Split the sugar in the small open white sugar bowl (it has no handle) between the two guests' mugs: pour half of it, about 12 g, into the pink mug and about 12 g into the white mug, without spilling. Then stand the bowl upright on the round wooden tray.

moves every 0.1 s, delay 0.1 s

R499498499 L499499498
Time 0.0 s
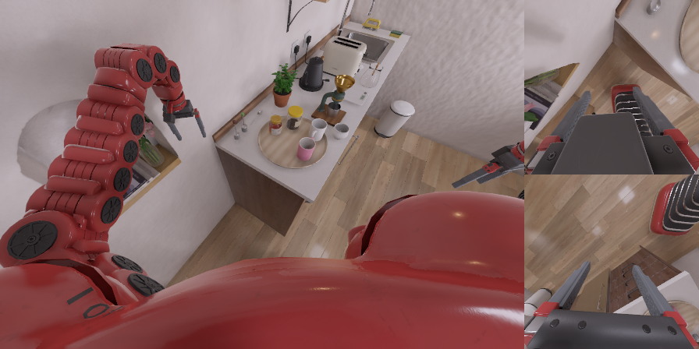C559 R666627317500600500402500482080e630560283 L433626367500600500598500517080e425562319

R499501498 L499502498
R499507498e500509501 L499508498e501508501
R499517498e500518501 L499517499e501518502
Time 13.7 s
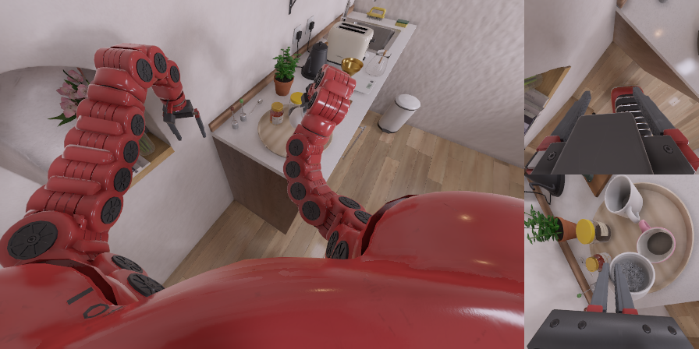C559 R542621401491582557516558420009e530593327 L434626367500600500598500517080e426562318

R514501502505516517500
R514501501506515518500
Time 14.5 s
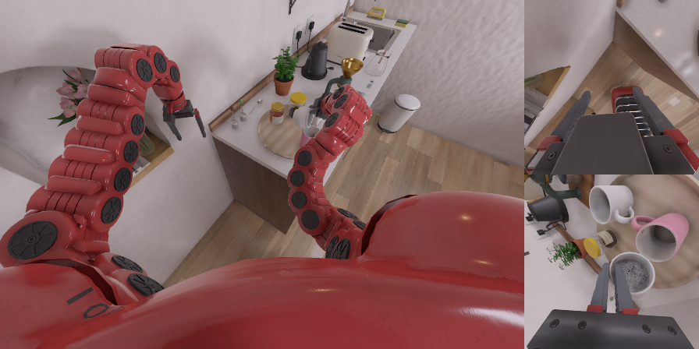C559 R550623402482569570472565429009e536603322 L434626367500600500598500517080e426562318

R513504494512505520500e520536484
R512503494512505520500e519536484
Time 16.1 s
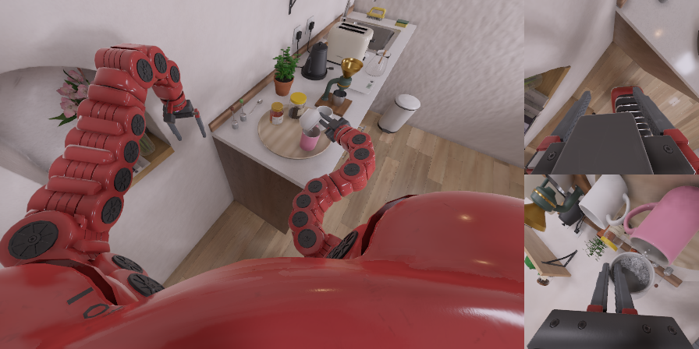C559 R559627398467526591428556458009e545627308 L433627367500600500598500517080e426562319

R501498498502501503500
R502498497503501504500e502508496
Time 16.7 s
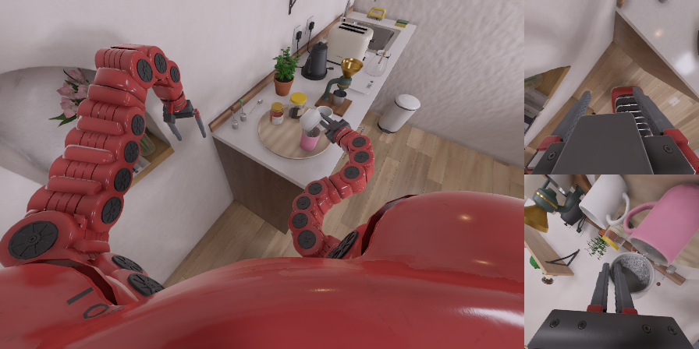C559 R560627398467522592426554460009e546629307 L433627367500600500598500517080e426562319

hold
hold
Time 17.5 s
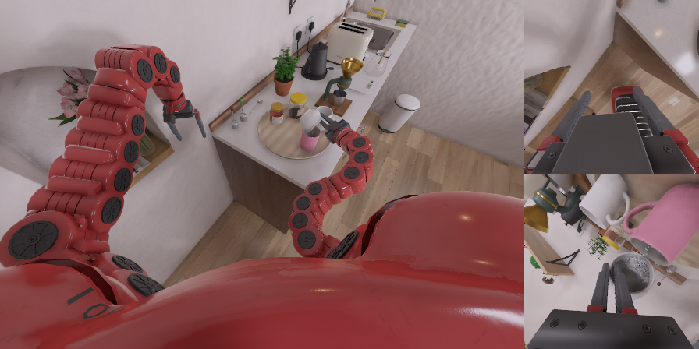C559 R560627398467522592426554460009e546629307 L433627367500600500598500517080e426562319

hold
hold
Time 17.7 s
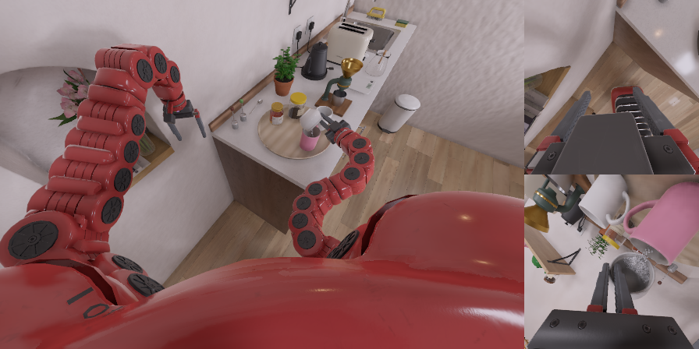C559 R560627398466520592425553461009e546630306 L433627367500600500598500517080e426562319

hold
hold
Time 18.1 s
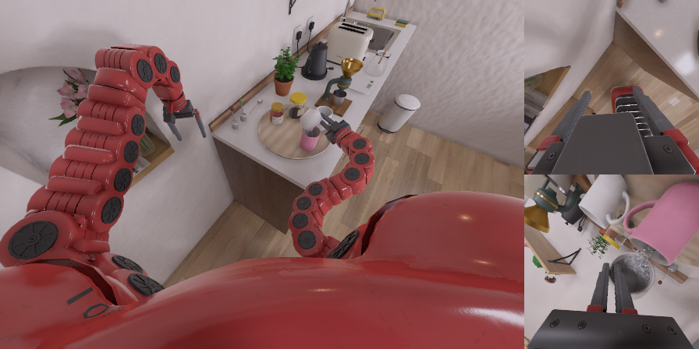C559 R560627398466520592425553461009e546630306 L433627367500600500598500517080e426562319

R496498501496499494500
R494498503492498489500
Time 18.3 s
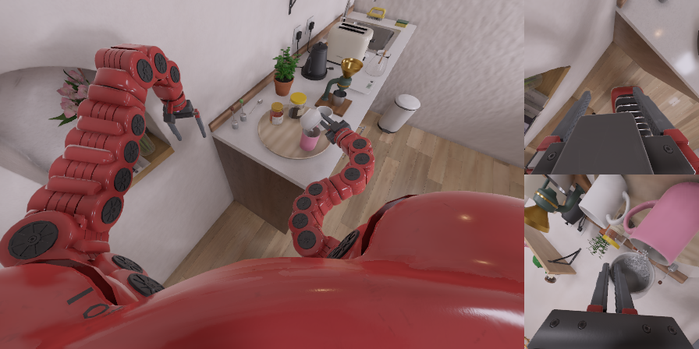C559 R560627398466520592425553461009e546630306 L433627367500600500598500517080e426562319

R494497503492498489500
R496496502495499493500
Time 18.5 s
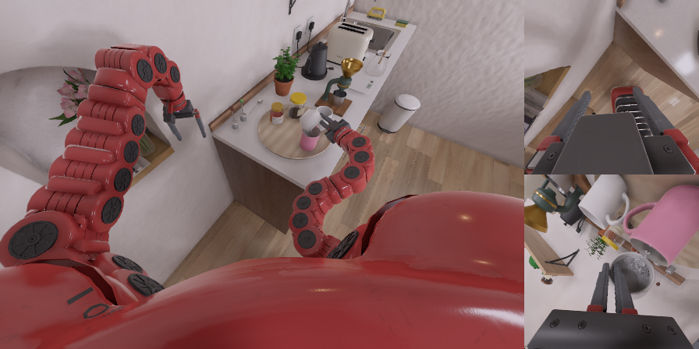C559 R559627398467525591428555458009e546629308 L433627367500600500598500517080e426562319

hold
hold
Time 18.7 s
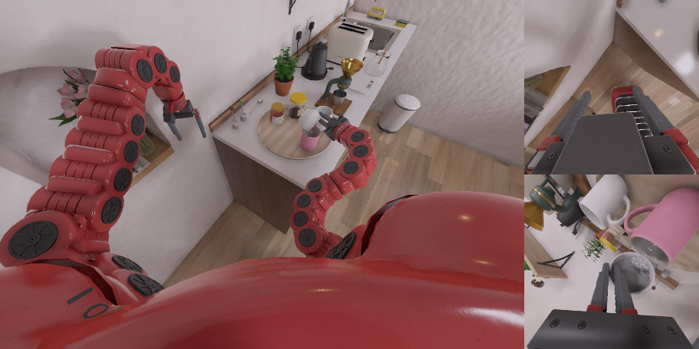C559 R558627399467530590431558455009e547627309 L433627367500600500598500517080e426562319

R500498499
hold
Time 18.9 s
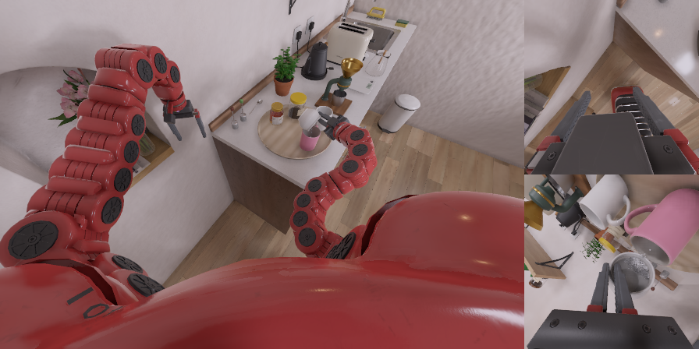C559 R558627399468531589432558455009e546627309 L433627367500600500598500517080e426562318

hold
hold
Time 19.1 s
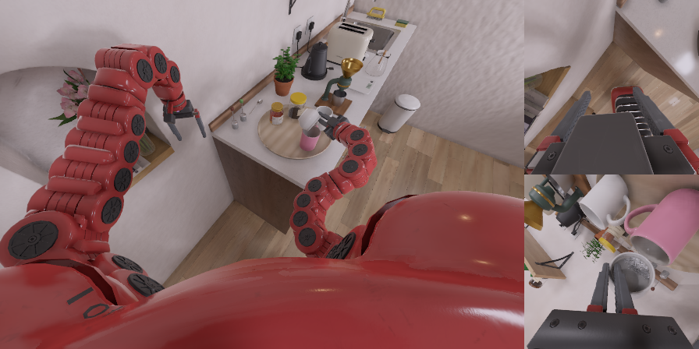C559 R558627399468531589432558455009e546627309 L433627367500600500598500517080e426562319

hold
hold
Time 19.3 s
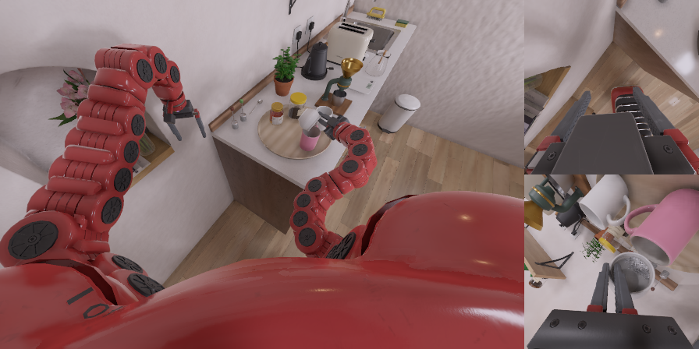C559 R558627399468531589432558455009e547627309 L433627367500600500598500517080e426562319

hold
hold
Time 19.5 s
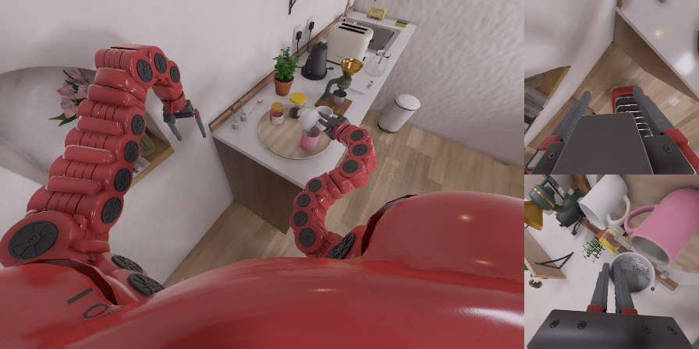C559 R558627399468531589432558455009e547627309 L433627367500600500598500517080e426562319

R499497499499499499500
R497496500497499496500
R495495502494497491500
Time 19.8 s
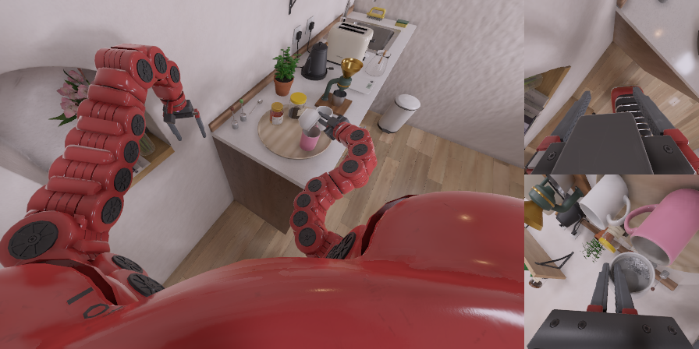C559 R558627399468531589432558455009e547627309 L433627367500600500598500517080e426562319

R492493503491496487500
R491493505489495484500
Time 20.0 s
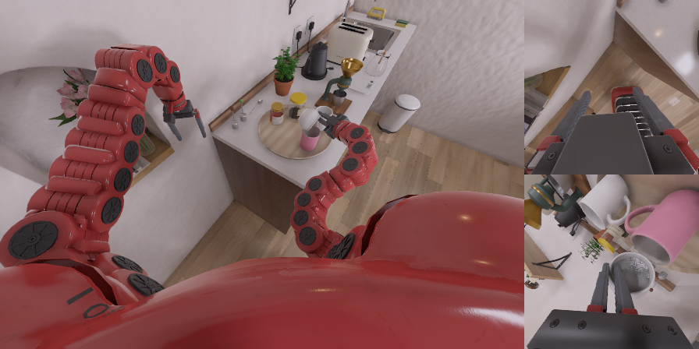C559 R557626399468535588435559453009e547626311 L433627367500600500598500517080e426562319

R490492506488494482500
R493491510488493481500
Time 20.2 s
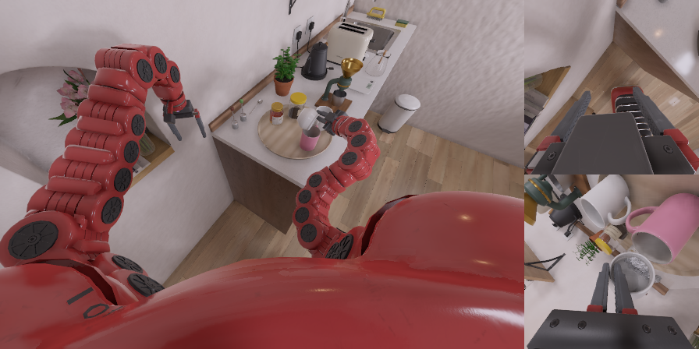C559 R556626400469543585441561447009e548623313 L433627367500600500598500517080e426562319

R495491514488493481500
R503488525490494482500
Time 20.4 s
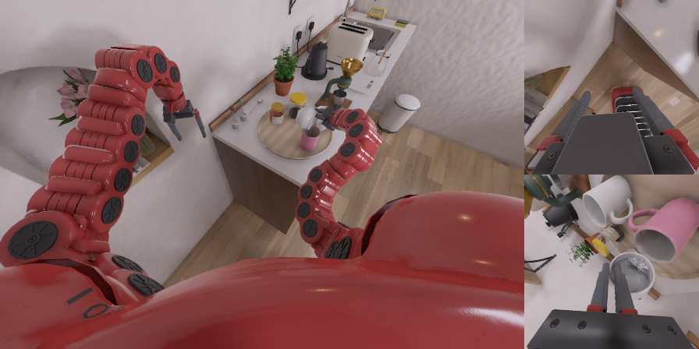C559 R554625402471552580450564441009e549619317 L433627367500600500598500517080e426562319

R511488535491496483500
R519489543493498486500
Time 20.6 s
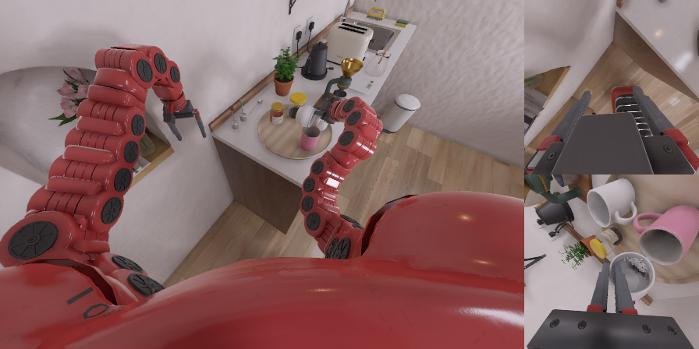C559 R554623405474560576459564435009e551614322 L433627367500600500598500517080e426562318

R525490547495501489500
R530492548497504493500
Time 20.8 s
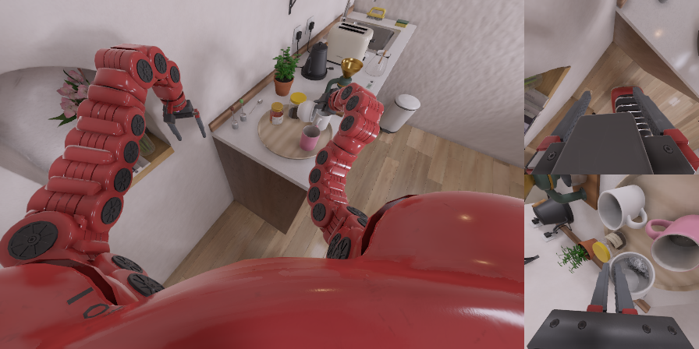C559 R556622412478566572467564431009e555608328 L433627367500600500598500517080e426562318

R530496547499506496500
R530499544500507498500
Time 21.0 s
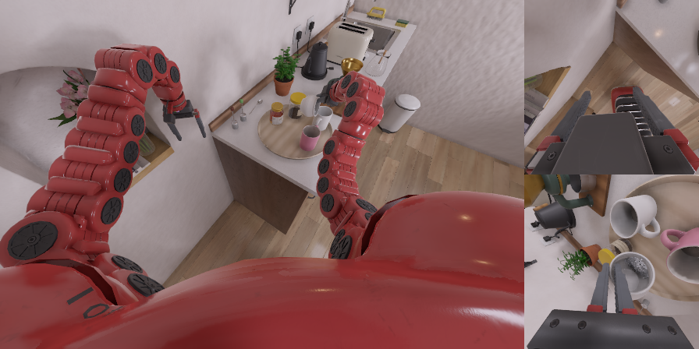C559 R560621420482569570469564429009e561602333 L433627367500600500598500517080e426562318

R528501538501507499500
R522501528501506500500
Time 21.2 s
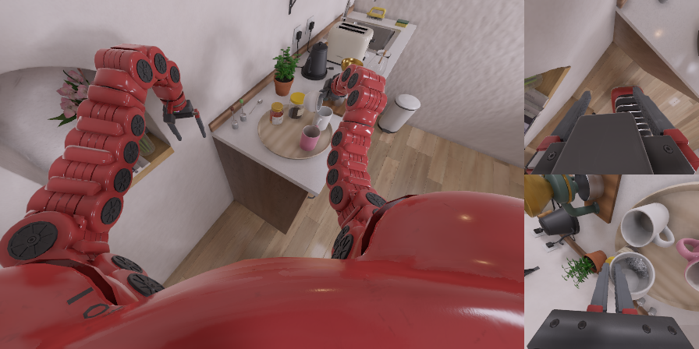C559 R565622428486570570468563430009e566597337 L433627367500600500598500517080e426562318

R516499519
R508500509
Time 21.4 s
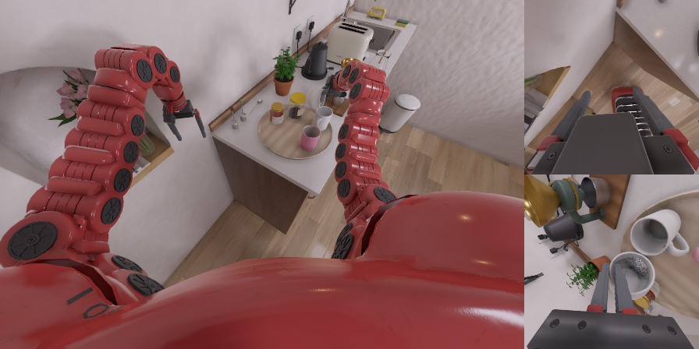C559 R569622434489570570466564431009e569593340 L433627367500600500598500517080e426562318

hold
hold
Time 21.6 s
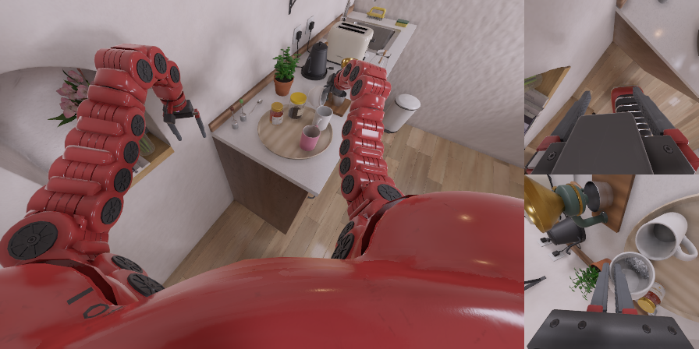C559 R570622436489570571465564432009e571591341 L433627367500600500598500517080e426562318

R500498499
hold
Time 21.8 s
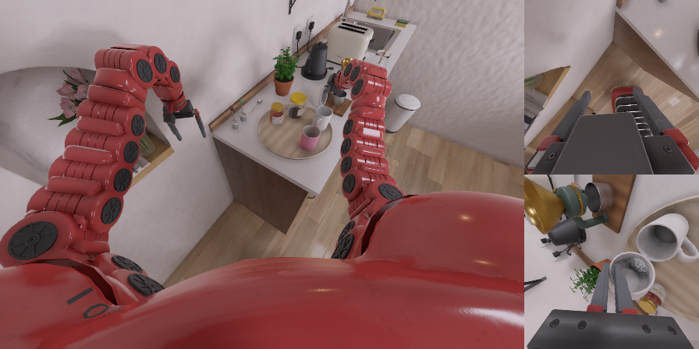C559 R571623436490570571464564432009e571591341 L433627367500600500598500517080e426562318

hold
hold
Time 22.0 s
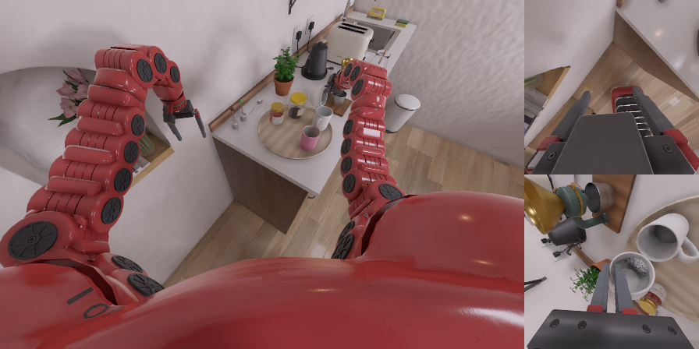C559 R571623437490570571464564432009e571591341 L433627367500600500598500517080e426562318

hold
R498497499
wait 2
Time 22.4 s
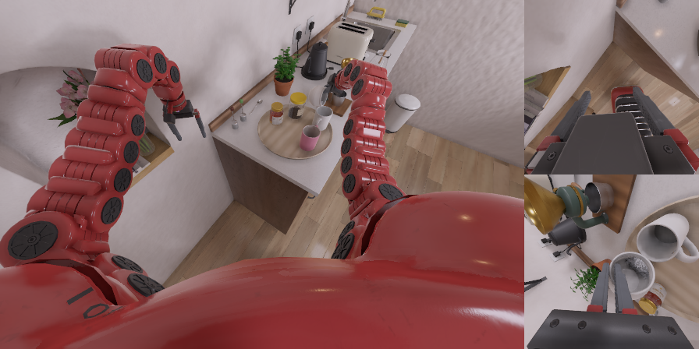C559 R571622437489570571464564432009e571591341 L433627367500600500598500517080e426562318

hold
hold
R501498498502503502500
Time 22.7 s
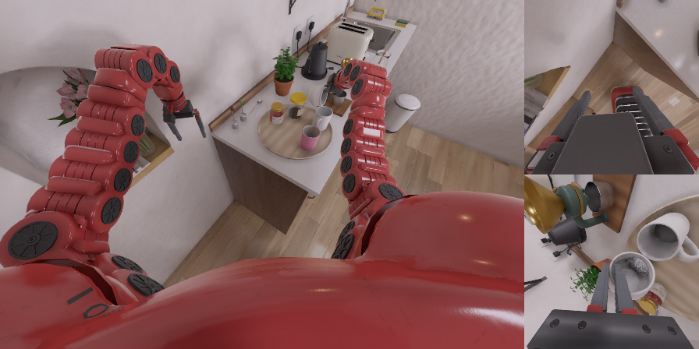C559 R571622437489570571464564432009e571590341 L433627367500600500598500517080e426562318

R504498497504505505500
R507499496506509508500
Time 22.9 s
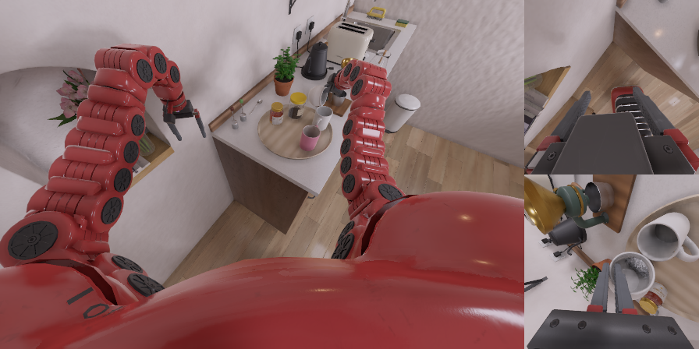C559 R571622437490569572463564433009e571591341 L433627367500600500598500517080e426562318

R510500495508512511500
R511501494510514512500
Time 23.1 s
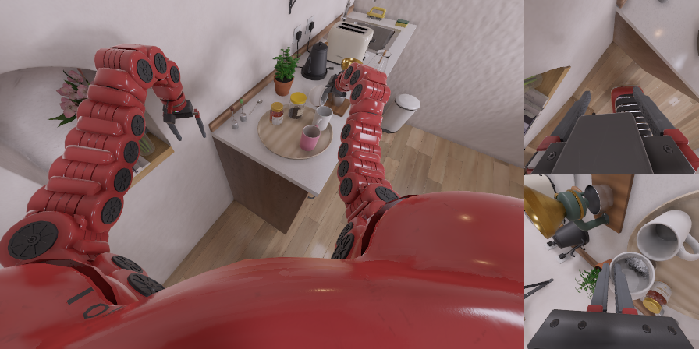C559 R572622436490566574457565437009e571594339 L433627367500600500598500517080e426562318

R511502494511514513500
R511502493513514513500
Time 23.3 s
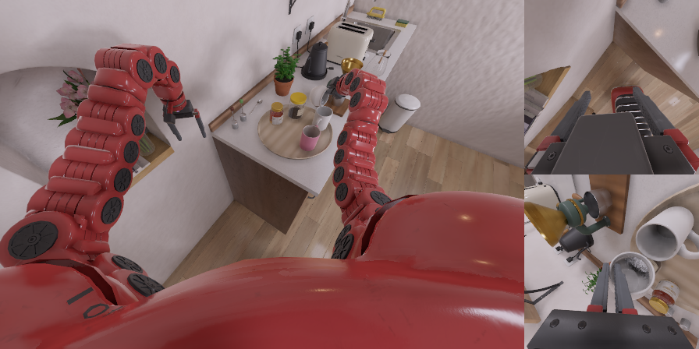C559 R574623435492561579448565444009e570599337 L433627367500600500598500517080e426562318

R511503492513514512500
R511502491514514512500
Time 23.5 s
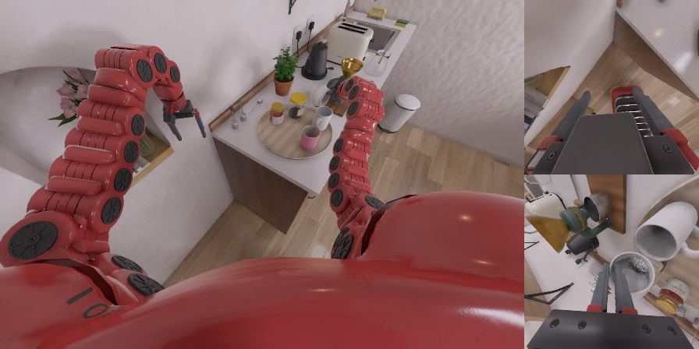C559 R576623435494555583440564453009e568605335 L433627367500600500598500517080e426562318

R509503491515513512500
R508502490516510513500
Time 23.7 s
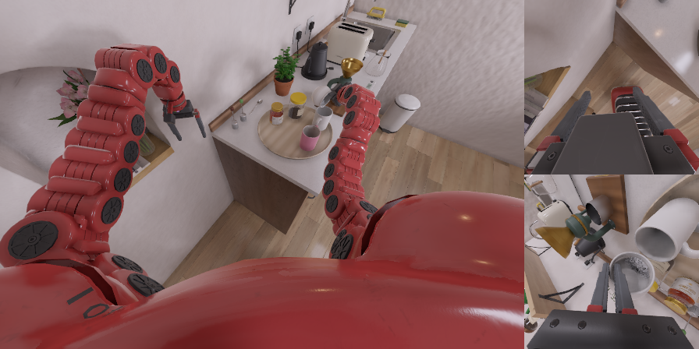C559 R578624433497549587432563462009e566611332 L433627367500600500598500517080e426562318

R507500490517508512500
R507501490516506511500
